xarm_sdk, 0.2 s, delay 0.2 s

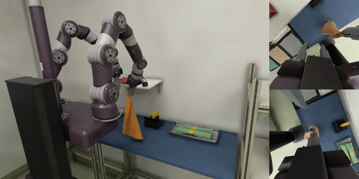R 385 -117 1160, 15 43 -89, 97 -22 6, 2. L 409 2 1190, 11 -1 -99, -72 -69 -7, 46. Base. Camera -502 -695 1480, 82 51 -27, 51 -86 -6
right.set_servo_cartesian([385.1, -116.7, 1160.0, 176.3, -26.6, 79.2])
right.set_gripper_position(16)
left.set_servo_cartesian([409.1, 2.4, 1190.3, -175.7, -4.7, -46.3])
left.set_gripper_position(417)
base.move(0.0, 0.0, 0.0)

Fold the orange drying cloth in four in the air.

right.set_servo_cartesian([386.1, -124.3, 1180.5, 173.9, -12.9, 84.0])
right.set_gripper_position(0)
left.set_servo_cartesian([409.4, 49.0, 1183.1, -174.4, -8.8, -57.3])
base.move(0.0, -0.1, 0.0)
